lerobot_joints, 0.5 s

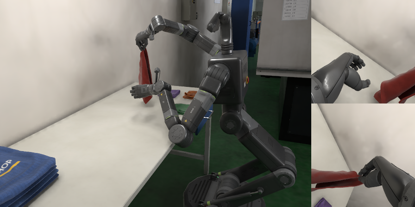R joints 127 11 -88 78 63 -98 37, 577 -54 1192, 24 -52 -82, 96 24 13, 0, tips 16 39 124, 22 51 126, 5 50 125, -13 47 121, -27 49 110. L joints 27 35 -24 132 12 -63 109, 516 125 972, 54 -77 -34, -82 -58 0, 46, tips 15 -16 124, 21 -77 125, 4 -78 125, -13 -78 122, -28 -80 109. Torso joints 228. Base. Camera -205 1444 1405, 40 -85 -33, -91 -41 -3
{"right_j1.pos": 126.7, "right_j2.pos": 10.5, "right_j3.pos": -88.1, "right_j4.pos": 77.9, "right_j5.pos": 63.3, "right_j6.pos": -97.7, "right_j7.pos": 36.9, "right_grip.pos": 0, "right_thumb_x.pos": 15.7, "right_thumb_y.pos": 39.2, "right_thumb_z.pos": 124.2, "right_index_x.pos": 22.1, "right_index_y.pos": 51.5, "right_index_z.pos": 126.0, "right_middle_x.pos": 4.9, "right_middle_y.pos": 50.3, "right_middle_z.pos": 125.0, "right_ring_x.pos": -12.8, "right_ring_y.pos": 47.2, "right_ring_z.pos": 121.3, "right_little_x.pos": -27.2, "right_little_y.pos": 48.8, "right_little_z.pos": 109.6, "left_j1.pos": 26.5, "left_j2.pos": 34.6, "left_j3.pos": -23.7, "left_j4.pos": 132.5, "left_j5.pos": 12.4, "left_j6.pos": -62.5, "left_j7.pos": 109.4, "left_grip.pos": 48, "left_thumb_x.pos": 14.9, "left_thumb_y.pos": -16.5, "left_thumb_z.pos": 124.3, "left_index_x.pos": 21.0, "left_index_y.pos": -77.1, "left_index_z.pos": 125.1, "left_middle_x.pos": 3.9, "left_middle_y.pos": -77.5, "left_middle_z.pos": 125.0, "left_ring_x.pos": -13.0, "left_ring_y.pos": -77.8, "left_ring_z.pos": 121.9, "left_little_x.pos": -27.9, "left_little_y.pos": -79.5, "left_little_z.pos": 109.4, "t1.pos": 227.7, "forward.pos": 0.0, "left.pos": 0.0, "turn_left.pos": 0.0}

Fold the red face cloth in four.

{"right_j1.pos": 124.9, "right_j2.pos": 19.4, "right_j3.pos": -84.4, "right_j4.pos": 87.1, "right_j5.pos": 66.4, "right_j6.pos": -85.7, "right_j7.pos": 23.4, "right_grip.pos": 0, "right_thumb_x.pos": 20.9, "right_thumb_y.pos": 78.8, "right_thumb_z.pos": 100.8, "right_index_x.pos": 18.1, "right_index_y.pos": 26.7, "right_index_z.pos": 113.0, "right_middle_x.pos": 4.8, "right_middle_y.pos": 39.7, "right_middle_z.pos": 118.7, "right_ring_x.pos": -12.8, "right_ring_y.pos": 47.2, "right_ring_z.pos": 121.3, "right_little_x.pos": -27.1, "right_little_y.pos": 48.8, "right_little_z.pos": 109.6, "left_j1.pos": 26.4, "left_j2.pos": 34.6, "left_j3.pos": -23.7, "left_j4.pos": 132.4, "left_j5.pos": 12.3, "left_j6.pos": -62.4, "left_j7.pos": 109.4, "left_grip.pos": 47, "left_thumb_x.pos": 15.0, "left_thumb_y.pos": -17.1, "left_thumb_z.pos": 124.3, "left_index_x.pos": 21.0, "left_index_y.pos": -76.5, "left_index_z.pos": 125.1, "left_middle_x.pos": 3.9, "left_middle_y.pos": -76.7, "left_middle_z.pos": 125.0, "left_ring_x.pos": -12.9, "left_ring_y.pos": -77.5, "left_ring_z.pos": 121.9, "left_little_x.pos": -27.9, "left_little_y.pos": -79.3, "left_little_z.pos": 109.4, "t1.pos": 228.4, "forward.pos": 0.0, "left.pos": -0.1, "turn_left.pos": 0.0}
